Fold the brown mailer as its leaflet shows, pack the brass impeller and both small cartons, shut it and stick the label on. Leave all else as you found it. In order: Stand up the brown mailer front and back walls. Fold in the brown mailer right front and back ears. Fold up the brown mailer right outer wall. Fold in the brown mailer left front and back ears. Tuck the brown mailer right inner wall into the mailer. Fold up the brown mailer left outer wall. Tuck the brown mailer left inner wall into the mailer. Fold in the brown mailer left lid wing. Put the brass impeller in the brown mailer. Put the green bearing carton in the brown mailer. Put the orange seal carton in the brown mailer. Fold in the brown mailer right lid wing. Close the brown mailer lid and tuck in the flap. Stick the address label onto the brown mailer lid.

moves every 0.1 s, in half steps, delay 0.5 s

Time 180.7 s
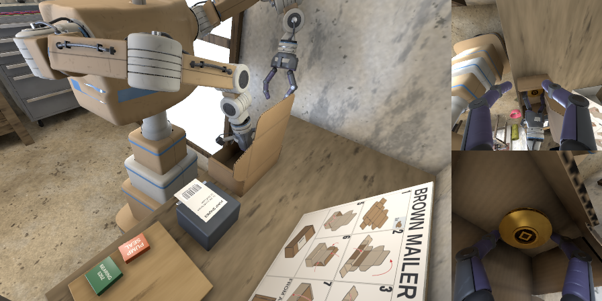C541 R529624380531595502492500600091t500443646i500551647e468534348 L551584426494596473574486434052t500535646i500466647e538507497

Ri500499500
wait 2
R497456499t500509500i500490500
R497414499t500512500i500488500
R493404495i500489500e485436497
R488414491500502500500t500506500i500495500
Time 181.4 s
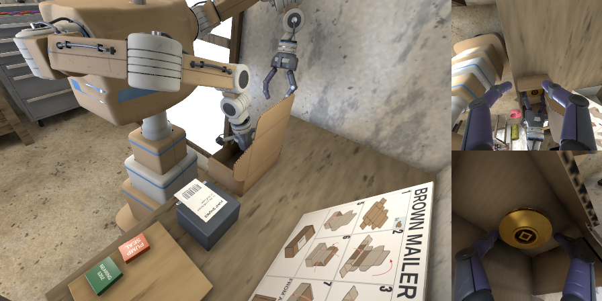C541 R529624380531595502492500600096t500443646i500556647e468534348 L551584426494596473574486434052t500535646i500466647e538507497

R480438482501512502500t500495500i500496500
R471458470501524502500t500505500i500483498
R460478463503532501500t500500499i500499500
R454490457504536502500t500504500i500502500
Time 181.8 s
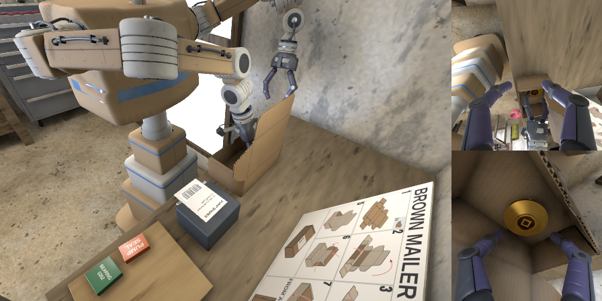C541 R528609380531595502492500600075t500454646i500546647e466524347 L551584426494596473574486434052t500535646i500466647e538507497

R452496454502536503500
R452498454501536502500e477488472
R452498454503536501500e474482476
R452498454504536502500e471482475
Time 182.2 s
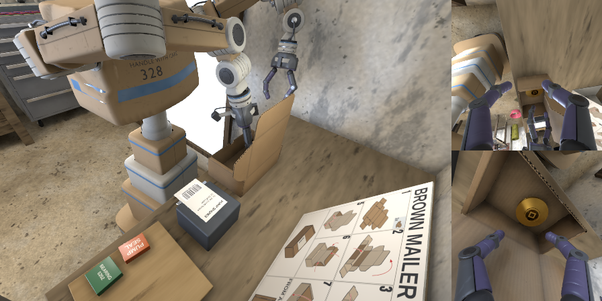C541 R523600374531595499508499600062t500456646i500535646e461518342 L551584426494596473574486434052t500535646i500466647e538507497

R452498454502536503500e474484478
R452498454501536502500e473482481
R452498454501536502500
R453498456502534503500
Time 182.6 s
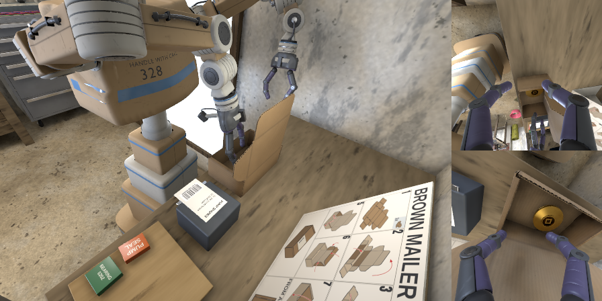C541 R513600363529595492536497593069t500457646i500542646e455516335 L551584426494596473574486434052t500535646i500466647e538507497

R452496454504536502500e470486480
R452496454503536501500e468482484
R452498454501536502500e470492480
R452498454502536503500
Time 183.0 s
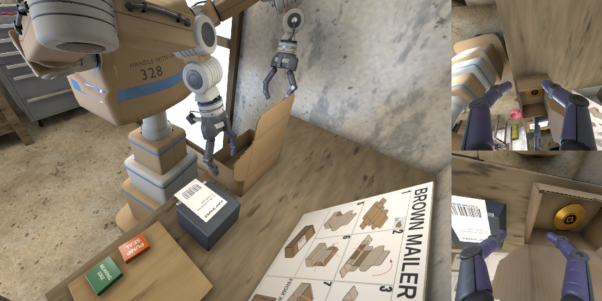C541 R501600352524596486563496578069t500457646i500542646e449512329 L551584426494596473574486434052t500535646i500466647e538507497

R453496456502536503500
R452498454501536502500e469496483
R453498456503534501500e465488488
R453498456503536501500e464490486
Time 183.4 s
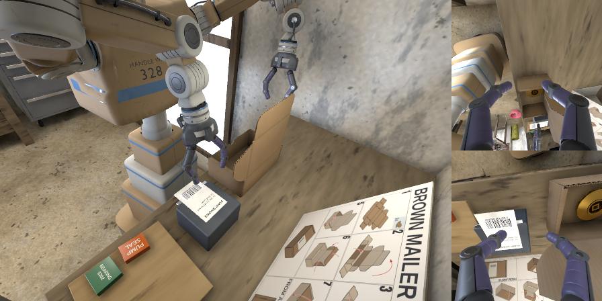C541 R492600342520596482580495560069t500457646i500542646e441510324 L550584426494596473574486434052t500535646i500466647e538507497

R454498453502536503500e467500482
R455496455502536503500e467510480
R452496454501536502500e465510479
R453498456501536502500e464508482
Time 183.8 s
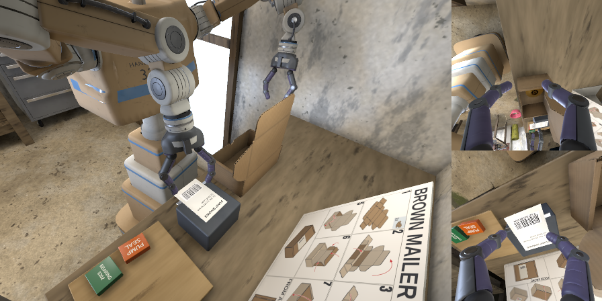C541 R482600332513597480593495537069t500457646i500542646e433508320 L551584426494596473574486434052t500535646i500466647e538507497

R455498455501536502500
R455498455501536502500
R455496455501536502500
R452496454501536502500
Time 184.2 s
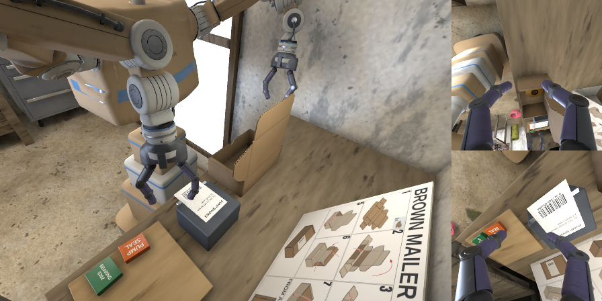C541 R472600321506598479599496509069t500457646i500542646e424509315 L551584426494596473574486434052t500535646i500466647e538507497

R453496456503536501500e469498495
R452498454503536501500e472492500
R454496453501536502500
R455496455501536502500
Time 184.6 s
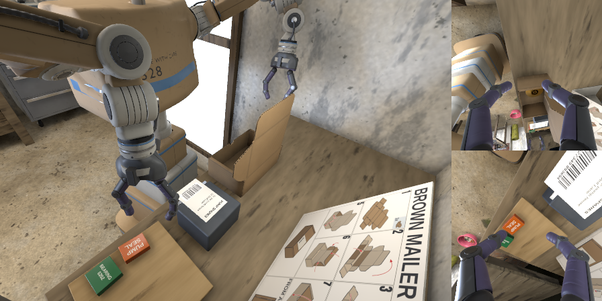C541 R462600311499598480598497482069t500457646i500542646e415512311 L550584426494596473574486434052t500535646i500466647e538507497

R453496456501536502500
R458498460501534502500
R474498476499520503500
hold
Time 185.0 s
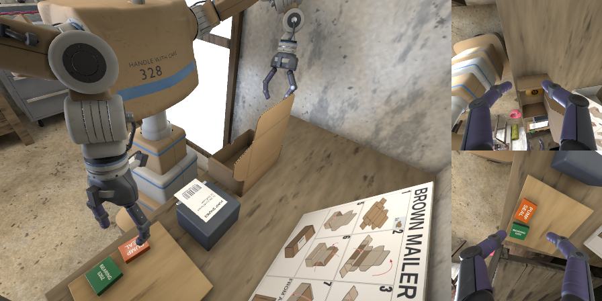C541 R452600300494598484589498455069t500457646i500542646e407512310 L550584426494596473574486434052t500535646i500466647e538507497

R499496503498500501500
hold
hold
hold
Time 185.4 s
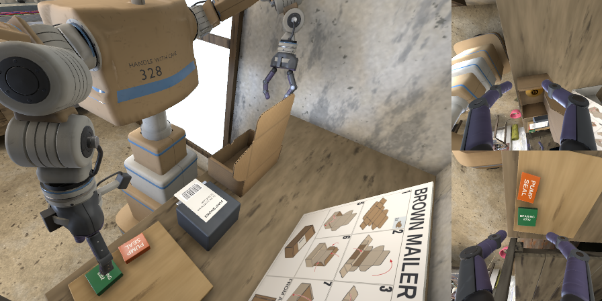C541 R444600291489599487577500436069t500457646i500542646e402515308 L550584425494596473574486434052t500535646i500466647e538507497

R500496504
hold
R500496504
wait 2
R500536500
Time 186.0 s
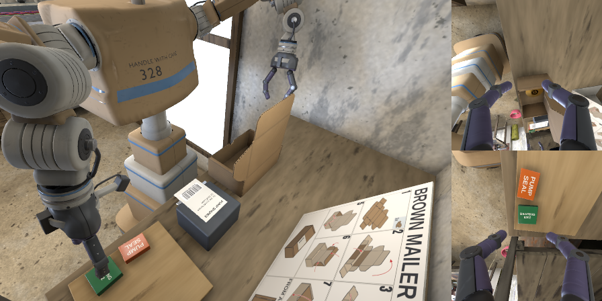C541 R444600291489598487577500436069t500457646i500542646e402515308 L550584426494596473574486434052t500535646i500466647e538507497

R503572498500502500500
R503574498
R502562499
R499552503
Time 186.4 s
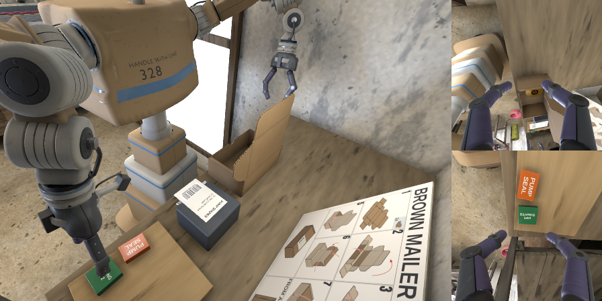C541 R444600292489598487577500436069t500457646i500542646e402515308 L550584426494596473574486434052t500535646i500466647e538507497

R498542504
R499522503
R499504503
hold
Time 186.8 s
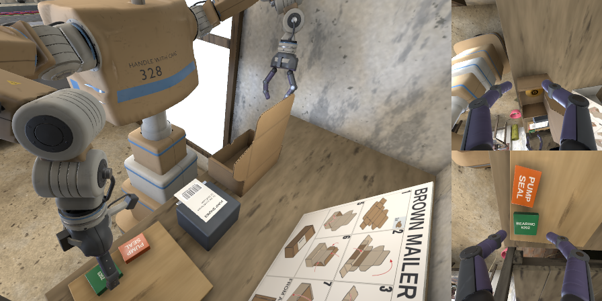C541 R445615291488598487576501435069t500457646i500542646e406522306 L550584425494596473574486434052t500535646i500466647e538507497

hold
Rt500506500i500494500
Rt500512500i500488500
Rt500512500i500488500
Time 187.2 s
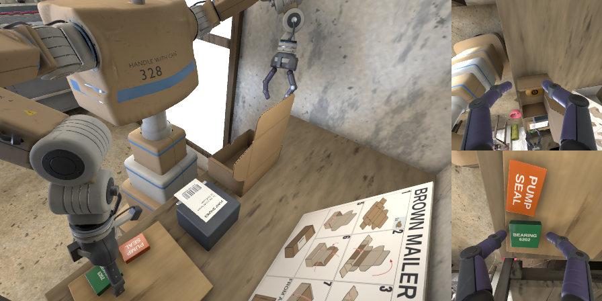C541 R445622291488598487576500435069t500457646i500542646e408525305 L550584425494596473574486434052t500535646i500466647e538507497

Rt500512500i500488500
Rt500509500
Rt500506498i500491498
Rt500511496i500481495
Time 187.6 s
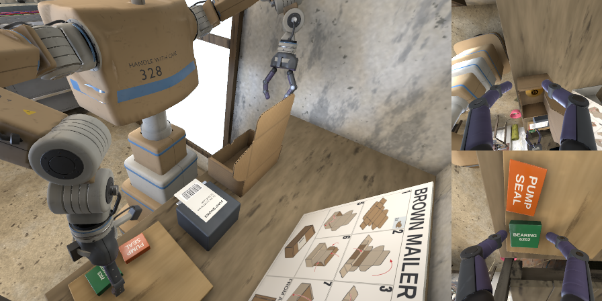C541 R445622291489598487576500435059t500462646i500538647e407525305 L550584426494596473574486434052t500535646i500466647e538507497

Rt500516494i500473491
Ri500475492
Rt500518495i500474492
R499492503
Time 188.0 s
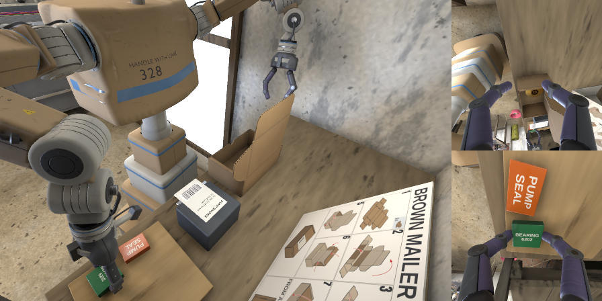C541 R445621291489598487576500435048t500469647i500533647e407525305 L550584426494596473574486434052t500535646i500466647e538507497

R499468503
R499442503
R499428503
R497426502
R499430503
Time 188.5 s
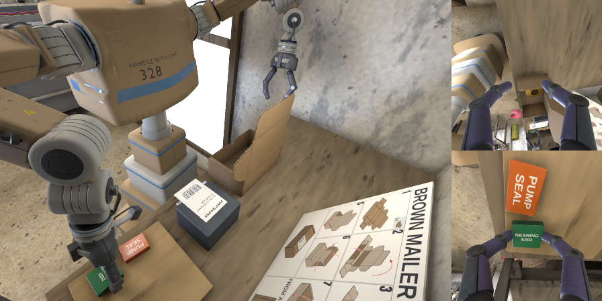C541 R445621291489598487576500435046t500469646i500532646e407525305 L550584426494596473574486434052t500535646i500466647e538507497

R499436503
R499460503
hold
R499496503
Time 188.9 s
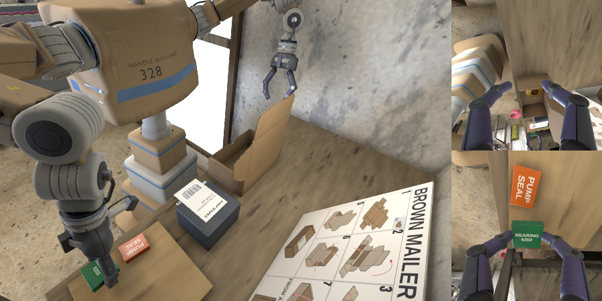C541 R445609291489599487576500436046t500469646i500532646e404520307 L550584426494596473574486434052t500535646i500466647e538507497

hold
R500496504500498500500
R509496516500484500500
R521496527500470500500
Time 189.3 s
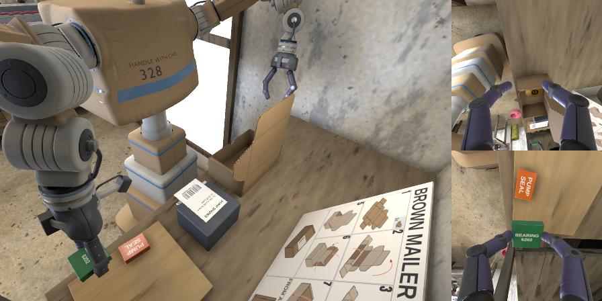C541 R445599291489599487576500435046t500469646i500532646e403516308 L550584426494596473574486434052t500535646i500466647e538507497

R525496532500466500500e517486506
R526496533500464500500
R526496533500464500500
R525498532500466500500
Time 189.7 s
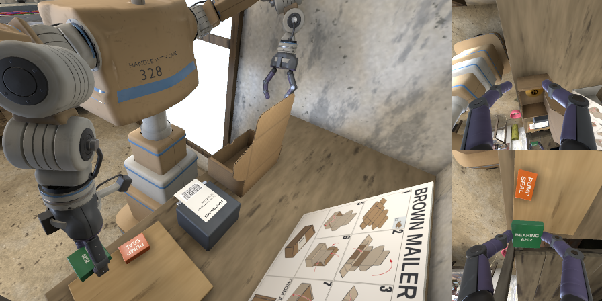C541 R446599292489599486580500440046t500469646i500532646e403516308 L550584425494596473574486434052t500535646i500466647e538507497

R525498532502464499500
R525496532502464499500
R525496532500466500500
R525496532500466500500
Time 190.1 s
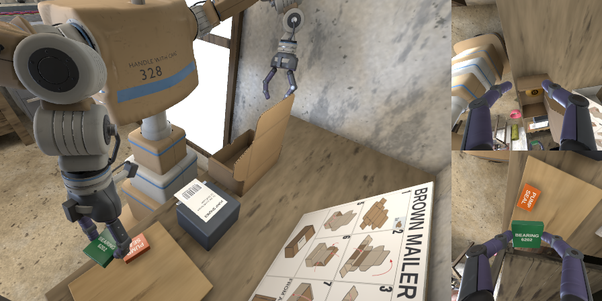C541 R451599298493598484592500460046t500469646i500532646e407513309 L550584426494596473574486434052t500535646i500466647e538507497

R525496532500464500500
R525498532502464499500e521490508
R526498533502464499500
R525496532500466500500
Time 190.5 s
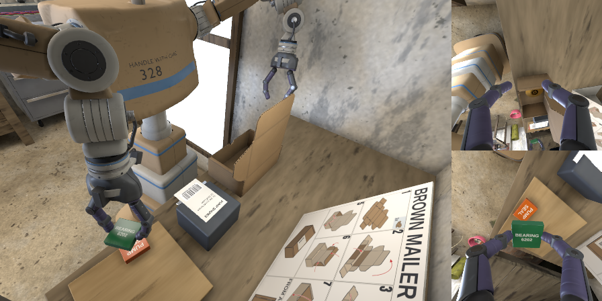C541 R457599304497598483599500486046t500469646i500532646e411512310 L550584426494596473574486434052t500535646i500466647e538507497

R524496530500466500500
R525496532502464499500
R524496530502464499500
R525496532501464497500
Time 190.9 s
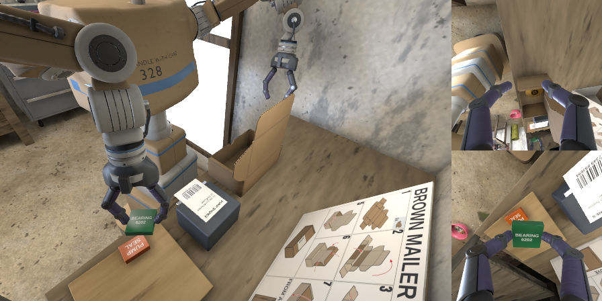C541 R464599311502599483599500514046t500469646i500532646e415510312 L550584426494596473574486434052t500535646i500466647e538507497

R525498532499466498500
R524498530500464500500
R527496531500464500500
R527496531500464500500e523492512
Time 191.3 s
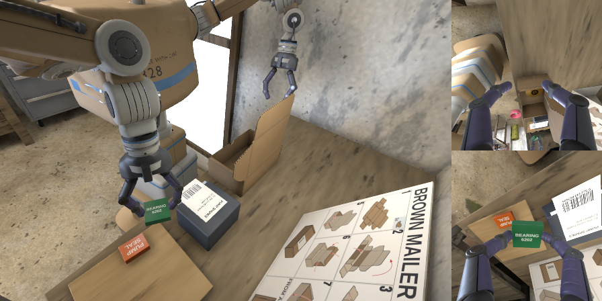C541 R470599317507599484592500540046t500469646i500532646e419509313 L550584426494596473574486434052t500535646i500466647e538507497

R524496530502466499500e521492513
R524496530502464499500
R524498530499464498500
R523498528499466498500
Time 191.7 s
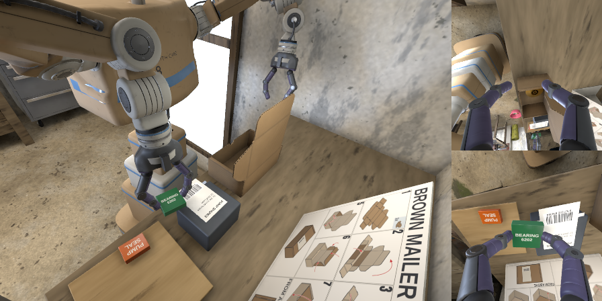C541 R476599324511599487577500564046t500469646i500532646e423509315 L550584426494596473574486434052t500535646i500466647e538507497

R513496518502480499500
hold
R498498501500500500500
R498498501
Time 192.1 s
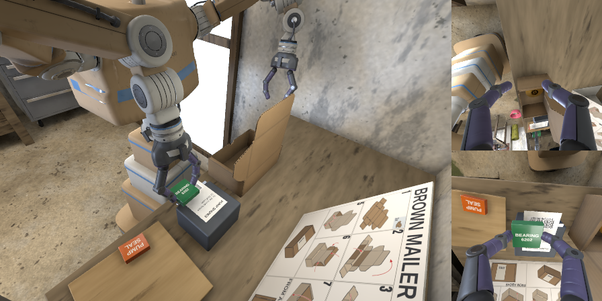C541 R482599331514599490557500582046t500469646i500532646e428508317 L550584426494596473574486434052t500535646i500466647e538507497

hold
hold
hold
hold
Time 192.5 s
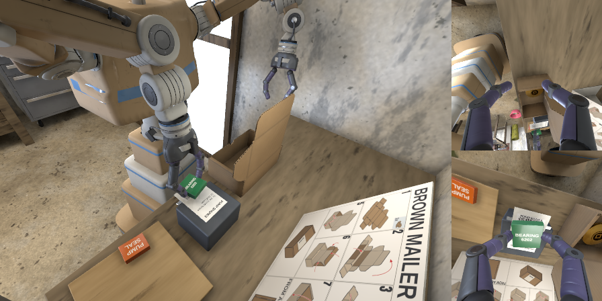C541 R485599334516598493546499589046t500469646i500532646e429508318 L550584426494596473574486434052t500535646i500466647e538507497

R496498500
hold
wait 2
R511496515500484500500
R522496526500470500500
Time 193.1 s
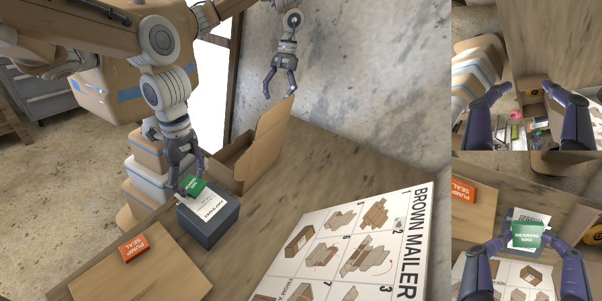C541 R485599334515598492546500589046t500469646i500532646e429508318 L550584426494596473574486434052t500535646i500466647e538507497

R527496531500464500500
R524496530500464500500
R524498530500464500500
R525498532499464498500
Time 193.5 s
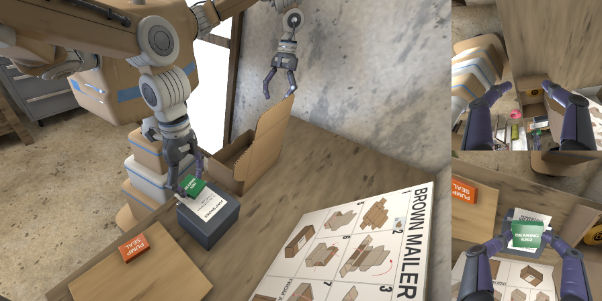C541 R485599334516599493542500591046t500469646i500532646e430508318 L550584426494596473574486434052t500535646i500466647e538507497

R524498530499464498500
R526496529502464499500e525496520
R527496531502466499500
R526496529499466498500
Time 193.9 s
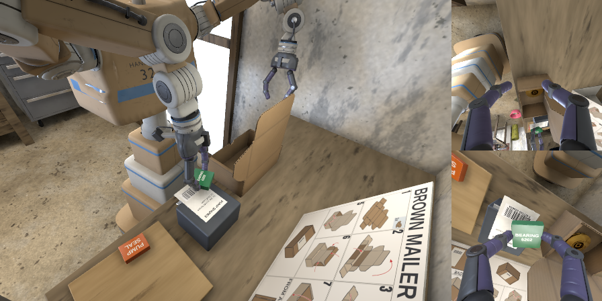C541 R492599341517599498515500599046t500469646i500532646e435508321 L550584426494596473574486434052t500535646i500466647e538507497

R524498530499464498500
R524496530502464499500
R524496530502464499500
R526498529500466500500
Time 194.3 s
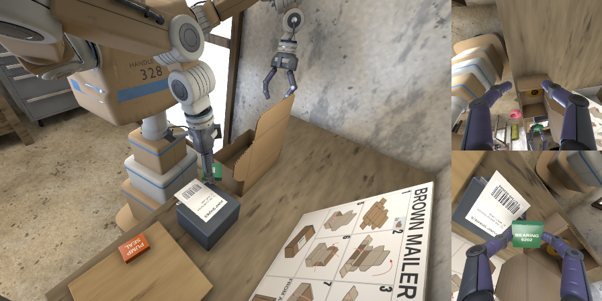C541 R498599348517599502488500599046t500469646i500532646e440507325 L551584426494596473574486434052t500535646i500466647e538507497

R526498529500466500500
R524496530499464498500
R523498528499464498500
R523500528502466499500
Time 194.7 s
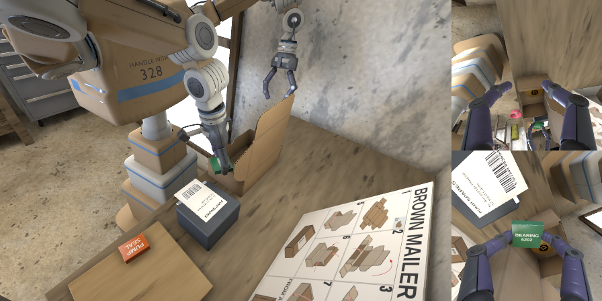C541 R504599354516598507461500592046t500469646i500532646e445507329 L551584426494596473574486434052t500535646i500466647e538507497

R520512526502470499500
R517528520500474500500
R509548511499484498500
R503562505
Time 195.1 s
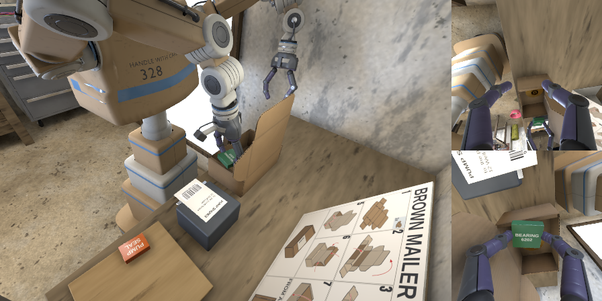C541 R510599361514599511437500578046t500469646i500532646e451508335 L551584426494596473574486434052t500535646i500466647e538507497

R499570503e523544503
R497568499
R497556499
R497542499e509542492
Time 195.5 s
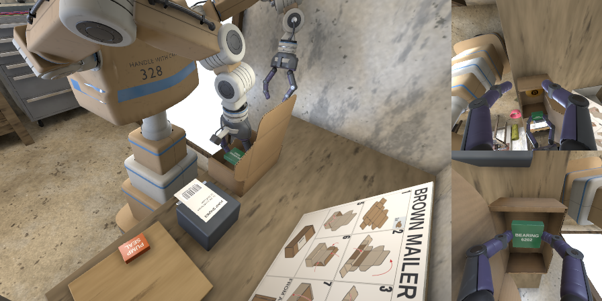C541 R514605365511599513424500565046t500469646i500532646e457512339 L551584426494596473574486434052t500535646i500466647e538507497

R496522498e506530494
R496504500e502516496
R496498500500500500500e503506501
hold
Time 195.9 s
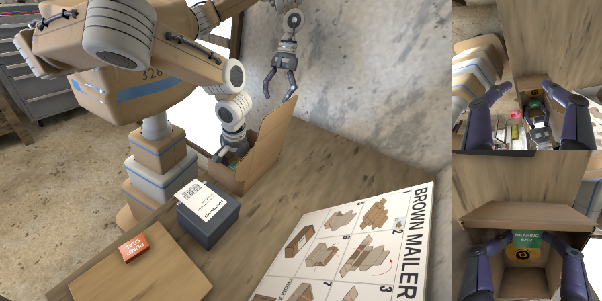C541 R514620366511598513424500565046t500469646i500532646e461521339 L551584426494596473574486434052t500535646i500466647e538507497

hold
hold
hold
hold
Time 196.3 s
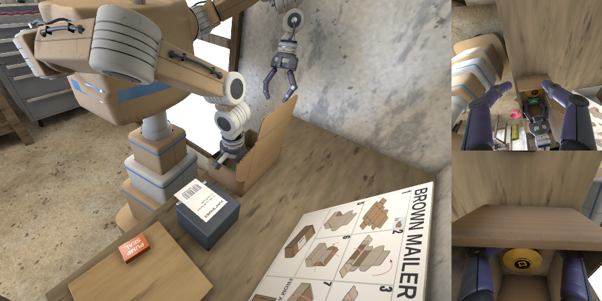C541 R514623366511598513424500565046t500469646i500532646e461525338 L551584426494596473574486434052t500535646i500466647e538507497

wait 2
Rt500509498i500486497
Rt500501500i500499500
Rt500498500i500502500
Rt500496500i500504500
Rt500495500i500505500
Rt500494500i500505500
Rt500495500i500503500
Rt500496500
Rt500497500
Rt500497500
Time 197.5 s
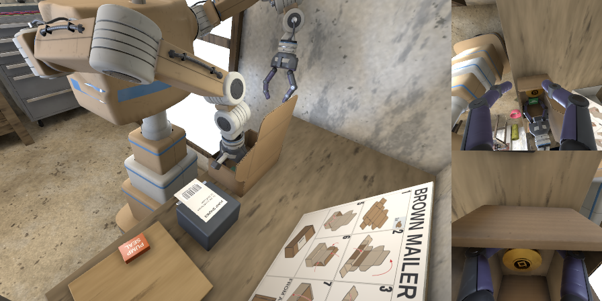C541 R514624366511598513424500565053t500465646i500535646e461525338 L551584426494596473574486434052t500535646i500466647e538507497

hold
hold
R497458499t500502500i500496500
R496418498t500508499i500489499
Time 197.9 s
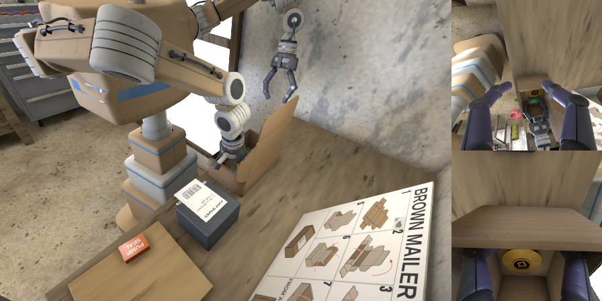C541 R514624366511598513424500565058t500461646i500536646e461525338 L551584426494596473574486434052t500535646i500466647e538507497

R493406495t500513498i500482497
R488418491t500501500i500503500
R476438479t500495501
R478468483501502502500t500493501
R490488492
